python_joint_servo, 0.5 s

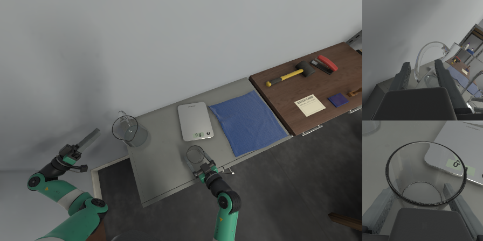R joints -8 -10 113 -141 63 132, 338 -13 888, 51 64 -57, 78 -63 0, 74. L joints 83 5 91 -89 103 135, 265 411 1001, 94 -34 0, -26 -73 63, 40. Torso joints 314. Base. Head 20 69. Camera 252 19 1525, 34 13 -93, 34 -94 0
right.servo_j([-0.143, -0.178, 1.978, -2.458, 1.099, 2.300])
right.gripper.move(0.074)
left.servo_j([1.446, 0.086, 1.587, -1.549, 1.793, 2.355])
left.gripper.move(0.040)
torso.move(0.314)
base.move(0.000, 0.000, 0.000)
head.move(0.352, 1.199)

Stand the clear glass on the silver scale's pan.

right.servo_j([-0.185, 0.123, 1.813, -2.521, 1.182, 2.425])
right.gripper.move(0.064)
left.servo_j([1.446, 0.086, 1.586, -1.549, 1.792, 2.354])
